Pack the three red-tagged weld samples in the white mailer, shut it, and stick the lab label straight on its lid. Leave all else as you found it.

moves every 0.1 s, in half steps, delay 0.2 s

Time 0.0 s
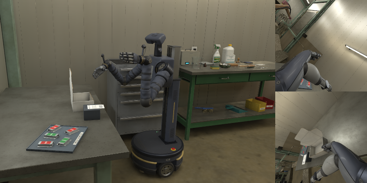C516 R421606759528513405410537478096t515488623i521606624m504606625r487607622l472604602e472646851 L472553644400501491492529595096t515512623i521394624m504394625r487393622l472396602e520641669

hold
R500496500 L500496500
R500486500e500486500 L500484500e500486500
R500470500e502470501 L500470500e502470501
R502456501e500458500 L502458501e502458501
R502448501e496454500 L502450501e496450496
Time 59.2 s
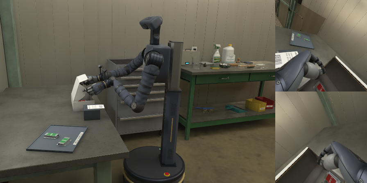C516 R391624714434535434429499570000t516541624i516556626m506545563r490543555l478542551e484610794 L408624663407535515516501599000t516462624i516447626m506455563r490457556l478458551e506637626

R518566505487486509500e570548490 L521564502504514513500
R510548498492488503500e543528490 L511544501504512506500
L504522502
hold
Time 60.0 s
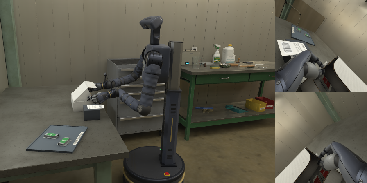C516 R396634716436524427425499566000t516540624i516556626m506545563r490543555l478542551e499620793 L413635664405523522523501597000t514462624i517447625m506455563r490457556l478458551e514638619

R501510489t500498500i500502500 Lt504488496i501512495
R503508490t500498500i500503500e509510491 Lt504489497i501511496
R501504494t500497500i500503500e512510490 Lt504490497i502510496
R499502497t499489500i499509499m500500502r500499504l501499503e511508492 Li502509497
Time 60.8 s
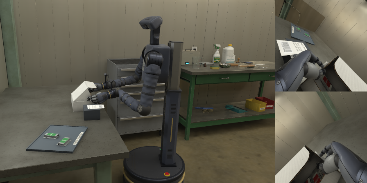C516 R400635717438525425423500564017t515526624i515571625m507544568r490541560l478540554e506624792 L413635664405524523523500597000t516464624i516447626m506455563r490457556l478458551e514638618

R530478556520492510500i500497501r500500502l500500502 Lr500500501l500500501
R516466557532488516500m500500504r500500502 Lt501492498m500500501
R507452539543484522500r500500502 Lr500501501
R501442516551482523500r500500502l501500501
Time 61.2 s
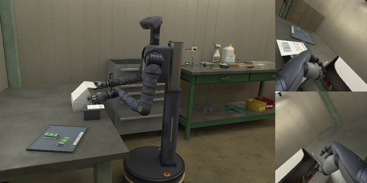C516 R406631728440531426420485558017t515524624i515570626m507544573r490541564l478540558e515618801 L413635664406524523523500597000t516464625i517446626m506455563r490457557l478458551e514638618

R498434499554482525500m500500501
R497432492554480525500
R501436485556480526500e456430538
R503440477556480526500
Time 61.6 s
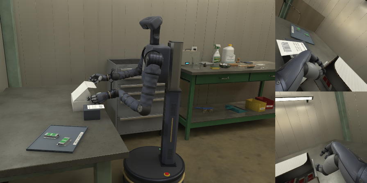C516 R407618730442548434420451534017t515524624i515570626m507544574r490541566l479540559e509605811 L413635664406524523523500597000t516464625i517446626m506455564r490458557l478458552e514638618

R506450456554480523500
R513464435550482521500
R520482416544484520500
R525498403536486518500
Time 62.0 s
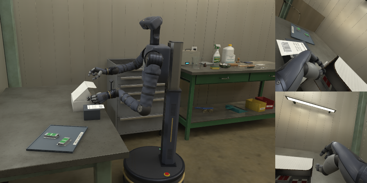C516 R408608721441562448428430499017t515524624i515570626m507544574r490541566l479540559e498595814 L413635664406524523523500597000t516464625i517446626m506455564r490458557l478458552e514638618

R525506396530488515500e435528447
R525506398529490513500
R516510414526492511500
R504516435519492507500
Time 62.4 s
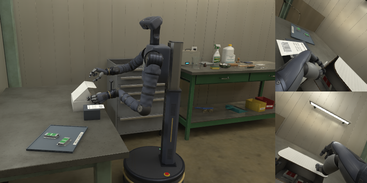C516 R413608700437566459438425475017t515524624i515570626m507544574r490541566l479540559e485600803 L413635664406524523523500597000t516464625i517446626m506455564r490458557l478458552e514638618

R489520461511496505500
R478524482504498502500
R483518494
hold
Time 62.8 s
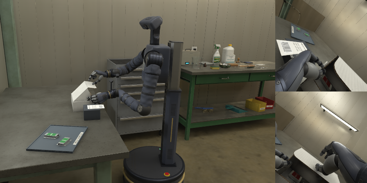C516 R411613690436567463442426466017t515525624i515570626m507544574r490541566l479540559e479604795 L413635664406524523523500597000t516464625i517446626m506455564r490458557l478458552e514638618

Rt500499501
R499502502
Lt501493498i501507498
Rt500498500 Lt500497499i500503499
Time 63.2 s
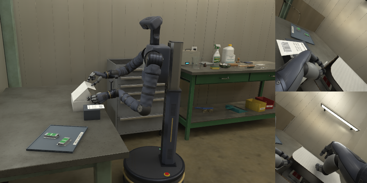C516 R411613690436567462442426466016t515525625i515570626m507544574r490541566l479540559e479605795 L413635664406524523523500597000t516464625i517446626m506455564r490458557l478458552e514638618

L499502497t500501500i500499500
Rt500497500 L501502498t500502500i500498500
Rt499497500 Lt500503500i500497500
Lt500503500i499496500
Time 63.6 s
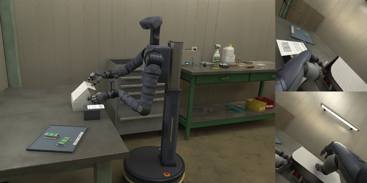C516 R411613691436567462442426466017t516525624i515570626m507544574r490541566l479540559e479605795 L413636664406524523524500597001t516466625i517445626m506455564r490458557l478458552e515638618

Rt499497500 L501498503t500507500i499491500m500500502r500500502l501502502
L518498509t500504500m500503504r500500504l500501503
L541496512500502500500m500502505r500501504l501502505
L553486498498508495500m500500503
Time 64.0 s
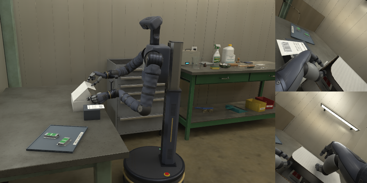C516 R411613690436567462442426466017t516524624i515570626m507544574r490541566l479540559e479605795 L414635664406524523524500597010t516471625i516437626m506456566r490458559l478460553e516639618

Rt499497501 L549476473498514490500m500500502r500500502l500500503
L524472447496524482500m500500502r500500502l500500502e516476407
Rt499498501 L495470435493536474500m500500502r500500502e491458381
Rt499498500 L461472440491544469500m500500502r500500502l501500501e471452393
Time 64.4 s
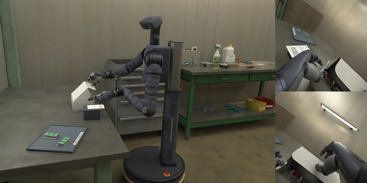C516 R411613691436567462442426466018t515523625i515570626m507544574r490541566l479540559e479605795 L424631658413534535538499593010t516472625i516435626m507457570r490458563l478460558e522637607

L433476455491546469500t499499500m500500502r500500502l501500501e447446410
L417482465492548467500m500500502
L410484466490548466500m500500502r500501501
L407486467490548466500m500499502
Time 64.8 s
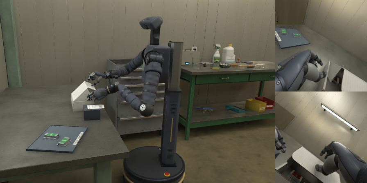C516 R411613691436567462442426466019t515523624i515570626m507544574r490541566l479540559e479605795 L413627650436553556563493578010t515471625i516435626m507457572r490458565l479461559e511624586

Rt500499500 L396496484492546467500r500501501
L386506508492542467500
L392518537493534474500e388458549
Rt501500500 L404528557496526482500e401474571
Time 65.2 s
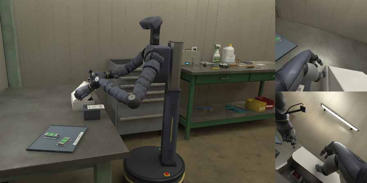C516 R411613690436567463442426466019t514523624i515570626m507544574r490541566l479540559e479605795 L392627647472568568582480553010t515471625i516435626m507457574r490460566l479461559e489609580

L412536568496520487500e412484586
L417540570496516487500
L436544569496510491500
Rt500500501 L457546563498506495500
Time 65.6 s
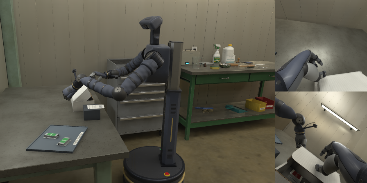C516 R411613691436567463442426466018t515523624i515570626m507544574r490541566l479540559e479605795 L372635662494572569587470538010t515471625i516435626m507456574r490460566l479461559e469604597

L477546555
Rt499501500 L490542546498500499500
L497526528
hold
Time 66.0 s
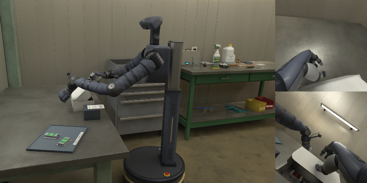C516 R411613691436567462442426466018t515524625i515570626m507544574r490541566l479540559e479605795 L367643673497572569588469536010t515471625i516435626m507456574r490460566l479461559e463604611

hold
L502502501
Rt500499500
hold
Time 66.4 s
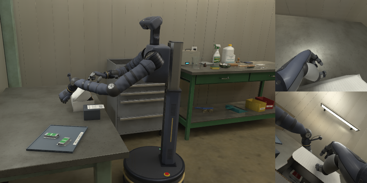C516 R411613691436567462442426466017t515525624i515570626m507544574r490541566l479540559e479605795 L367643673496572569588469537010t515471625i516435626m507456574r490460566l479461559e463604612

L499502502
hold
hold
hold
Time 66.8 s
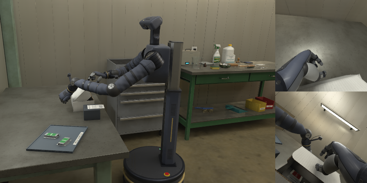C516 R411613691436567462442426466017t515525624i515570626m507544574r490541566l479540559e479605795 L367644673496572569588469537010t515471625i516435626m507456574r490460566l479461559e463604612

L513504505
R498502499t500498500 L525508508
R491516495 L521508504
R483530494499502502500
R477538493498502504500e506522483 L500502500
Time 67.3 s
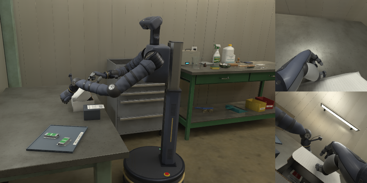C516 R411614690436567462442426466018t515524624i515570626m507544574r490541566l479540559e479605794 L371645675496572569588469537010t515471625i516435626m507456574r490460566l479461559e465606610

R477540493496500507500e511524483
R487544498495500511500e526536484
R499550502493500514500e543548486 Lt500503500
R507548504490500515500
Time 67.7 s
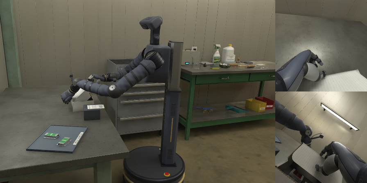C516 R407622689433563461446422468019t515523624i515571626m507544574r490541566l479540559e482611791 L371645674496572569588469537008t515469624i516435626m507456574r490460566l479461559e465606610

R512546506491500513500 Lt499504500
R512546506495500511500i500498499
R512542504t499500501i500497499
R506526501t499501501 Lt498505501
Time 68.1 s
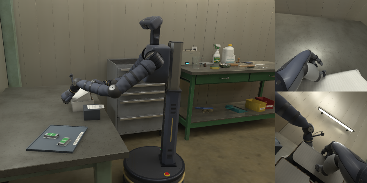C516 R410631690427554458453416473020t516523624i515571626m507544574r490541566l479540559e493620789 L371645674496572569588469537008t516469624i516435626m507456574r490460566l479461559e465606610

Rt500504499i500496499
Rt501509498i501493499m500500497r500500498l500500498 Lt498505501
Rr500500497 Lt498505501
R497500501501502498500t501506499i501495499r500500498 Lt498505500
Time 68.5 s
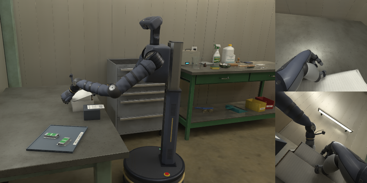C516 R411634690427553458454416473020t515522625i515571625m507544574r490541566l479540559e495622788 L370645674496572569588469537009t516470624i516435626m507456574r490460566l479461559e465606610

R499496502506506488500t500501500i500498500m500500501r500500501l500500501 Lt498506500
R502494501513508475500t499498500i499501500m500500502r500500502
R504496500516506472500m500500502 Lt498506501
R504500500514504476500r500500501e458466508
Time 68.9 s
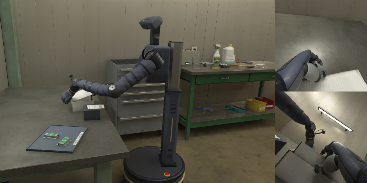C516 R411633691431562463445421472020t516522624i515571625m507544573r490540565l479540558e492619789 L370645674496572569588469537010t515471624i516435626m507456574r490460566l479461559e465606610

R506506501514504473500i500499500m500500501
R508514502514504471500 L501498498
R508526502514502473500i501496499 L500482487t499502501
R505534503511500479500 L498460472t499501500
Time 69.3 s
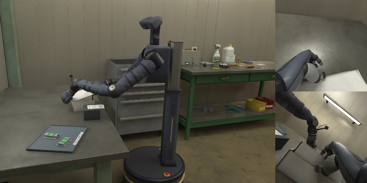C516 R413635691443578472430437466022t515522624i514574626m507544574r490540565l478540559e483613790 L371645674496572569588469537013t514473624i516435626m507456574r490460566l479461559e465606610

R504534502507500486500i501495499 L498446463t500498500
R503528499 L504444462496498503500t501497499
R501518498 L532450463487496512500t501497500e519490445
R500504500i500495500 L563458464479494519500
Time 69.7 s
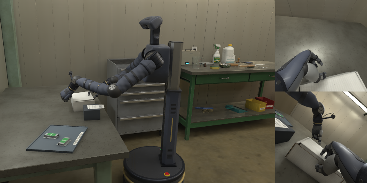C516 R414641692452585477424447463021t515522624i515573625m507544574r490540565l478540559e482612789 L371636668496573569588470538013t514474625i516435626m507456574r490460566l479461559e465603604

R500476500 L592470468469492525500
R497454501499500497500e479476507 L607478471464490531500
R485444508495502488500i500501500l500500501e469462513 L615482473463490533500
R471446517488502478500 L616484474463490533500
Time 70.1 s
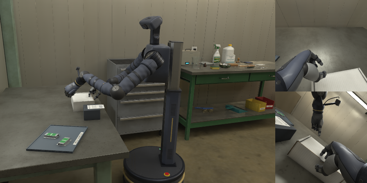C516 R414638692453585476423447463019t515522624i515568625m507544574r490540565l478540559e480610790 L388628659477583550588496547011t515471625i516435626m507456574r490460566l479461559e476605590

R452460528482504464500i500503500 L615486475464490531500
R436474537475504452500 L614492474464490531500e548514471
R429482543472506445500 L615500473462490530500e548514475
R429484543472506445500 L615504473465490529500e551520483
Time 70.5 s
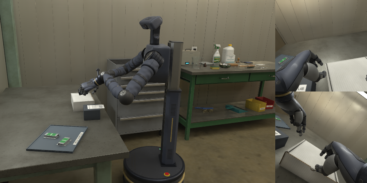C516 R407630696470590469413460470020t515522624i515571625m507544574r490540565l478540559e473599794 L409625654456585528582526550011t515471625i516435626m507456574r490460566l479461559e488609581

R430484541472506445500r500500501 L615510473468490529500e554522487
R433484540472508445500 L614514470468490529500e559526489
R440486535475506452500 L613518472468490529500e582536497
R452490528480504461500 L608524472469490527500e606540500
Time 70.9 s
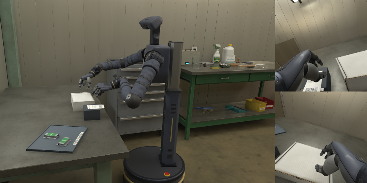C516 R392627704505587451402493479021t515522624i515571625m507544574r490540566l478540559e465586794 L433625647437578503570555546011t515471625i516435626m507456574r490460566l479461559e500613578

R475492514487502478500 L586534476472492524500e605532501
L556544481478494520500e589522502
L522552488487498516500e560514506
L496550494495500511500e528508507
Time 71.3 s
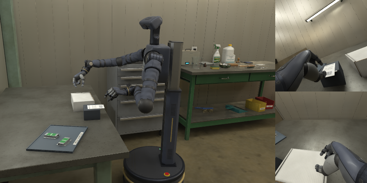C516 R385625708523577440403514481021t515522624i515571625m507544574r490540566l478540560e462585790 L454632640423562483554577535010t515471625i516435626m507456574r490460566l479461559e520619578

L490534497
hold
hold
hold
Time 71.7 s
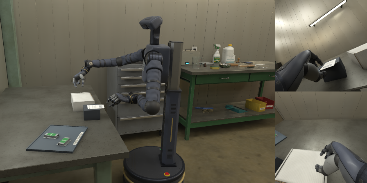C516 R385625708523577440403514481021t515522624i515571625m507544574r490540566l478540560e462585790 L453638639420557481550580533010t515471625i516435626m507456574r490460566l479461559e524621579

hold
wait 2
L501498498
hold
R500500500 L500500500
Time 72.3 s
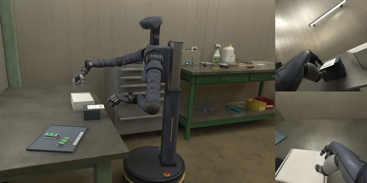C516 R385625708523577440403514481021t515522624i515571625m507544574r490540566l478540560e462585790 L453638639420557481550580533010t515471625i516435626m507456574r490460566l479461559e524620579

hold
Rt500504500i500497500 L496502500499500502500t501498499i500503499
Rt500512500i500489500 L480512495498500508500t501494498i501507498m500500499r500500499
Rt500512500 L461520489497500514500t500499500i499501500m499500500r499500500
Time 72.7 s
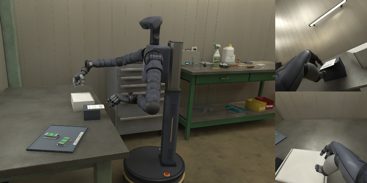C516 R385625708523577440403514481020t515522624i515571625m507544574r490540566l478540560e462585790 L453639639420557481550580533010t515471625i516436626m507456574r490460566l479461559e524621579

Rt500505500i500494500 L452516489498500513500t500497499i500503499m500500499r500500499
Rt501504499i501496499m499500499r500500499l501500499 L454508490499500506500t500495499i500504499m500500497r500500497l500500497
Rt500502500i500498500m499500500l501499500 L471502495t500501500i500499500m500500501r500500501l500500501
Rt500502500i500498500 Lr500500501
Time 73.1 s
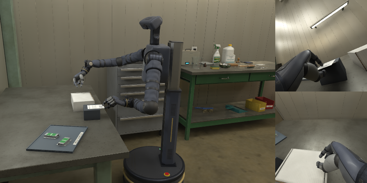C516 R385625708523577440403514481003t515533624i516560625m506544574r490540566l479540559e462585790 L442642636416550480543585532001t515465623i516442624m506456572r490460564l479461558e520621580

Rt500505499i500495499m500500497r500500498l500500498 Lm500500502r500500502l500500502
Rt500501500i500501500m500500501r500500501l500500501
Rt500504499i500497499m500500499r500500499l500500499 Lt500497501i500502501
Rt500499500i500501500m500500502r500500501l500500501 Li500503501
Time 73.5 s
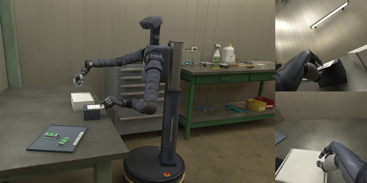C516 R385625708523577440403514481000t515536624i516558625m506544573r490540565l479539559e462585790 L442641636416550480543584532007t515469624i516438625m506456574r490460566l479461560e520621579

Rt500503499i500496499m500500499r500500499l500500499 Lt500496500i500505500
Rt500504499i500496499m500500497r500500497l500500497 Lt500494500i501507500
Rl501500497 Li501506500
Rm500500497r500500497 Lt500495500i501506500
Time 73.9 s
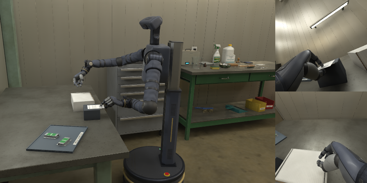C516 R385625708523577440403514481000t515540623i517554624m506544571r490540563l479539557e462585790 L442641636416550480543584532000t515463625i516444626m506456574r490460566l479461560e520621579

Rt500497501i500504501m500500503r500500503l500500503 L500496500i500501499
Rt499495502i499504502m500500502r500501503l500500502 L504478500t500494498i501508497m500500499r500500499l500500499
Ri499504502m500500502 L508456502t501490496i502513495m500500497r500500497l500500497
Rt500497501m500500502r500500502l500500501 L506436501t501487494i502515494l501500497e490488488
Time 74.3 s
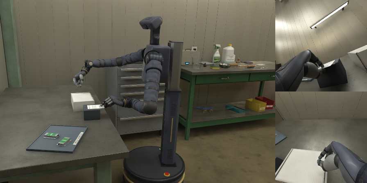C516 R385625708523577440403514481000t515538624i516557625m506544573r490540565l479539558e462585790 L442639636416550480543584532000t515460625i516446626m506456574r490460566l479461560e520620579

L501424503t502487495i502513495m500500497r500500497e483488489
Rl500500501 L490418511499498502500i502511496m500500497r500500497l501499498e477498502
L473420522m500500497l501500498e467510521
L454444546499498502500m500500497r500500497l500500498e452530550
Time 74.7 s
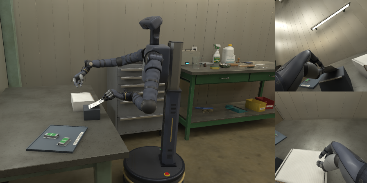C516 R385625708523577440403514481001t515535625i516559626m506544574r490540566l479539559e462585790 L441622638416550479543585532000t515459624i517449625m506456570r490460562l479460556e517619578

L442470567499496502500m500500497r500500497l500500498e441544578
L435486579e437544594
L434492583501496503500m500500497r500499497l500499498e438534596
L434496583e440522597
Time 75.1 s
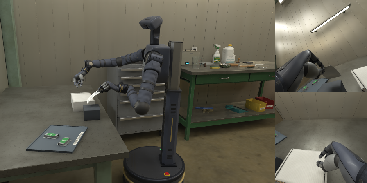C516 R385625708523577440403514481001t515535625i516559626m506544574r490540566l479539559e462585790 L429616652416549477541585533000t515459624i517449625m506456566r490460559l479460553e505627592

L434496583499498502500e443512595
L434496583499496502500t503487495m500499498r500499499l500499499e446506594
L434496583e448498595
L435496584499498502500e451490592
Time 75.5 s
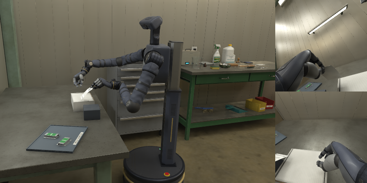C516 R385625708523577440403514481001t515535625i516559626m506544574r490540566l479539559e462585790 L416615668416548474539586533000t515459624i517449625m506456564r490459557l478459552e492630613

L437496580499498502500r499499499e457484590
L444496570502498501500e464480580
L453496557502498501500
L472498533
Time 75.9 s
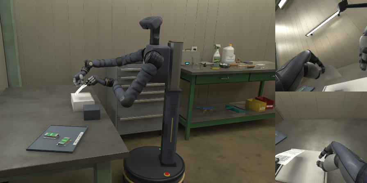C516 R385625709523577440403514481001t515535625i516559626m506544574r490540566l479539559e462585790 L402614685416547472537586534000t515459624i517449625m506455563r490458556l478458551e483627633

hold
hold
hold
hold
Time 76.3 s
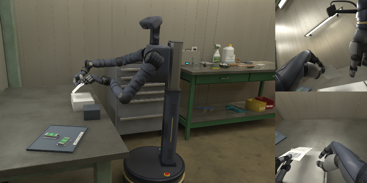C516 R385625708523577440403514481001t515535625i516559626m506544574r490540566l479539559e462585790 L398613689416547472537586535000t515459624i517449625m506455563r490458556l478458551e481625638

hold
L508522502
L513542505502500501500
L512550504503500499500
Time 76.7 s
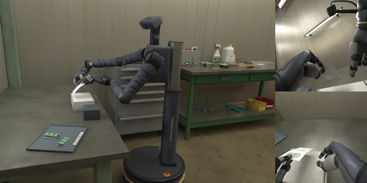C516 R385625708523577440403514481001t515535625i516559626m506544574r490540566l479539559e462585790 L399617689416547472537586535000t515459624i517449625m506455563r490458556l478458551e481626638

L510546503503500495500
L515544505506502483500e514510503
R500502496 L521542508511502470500t504487495i502510496r500499500e506504501
R502506479502500496500 L518534505514500458500e495498502
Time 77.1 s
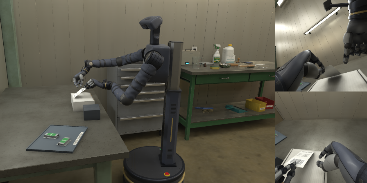C516 R385625708523577440403514481001t515535625i516559626m506544574r490540566l479539559e462585790 L402626690419552474542583537000t515459624i517449625m506455563r490458556l478458551e485628638

R504514457503500490500 L510528503515500452500e485490504
R506522440505500487500 L502522501516500450500e472482502
R506528431507500486500 L498516499516500450500e464476500
R506528431507500486500 L496510498514500454500e466476501
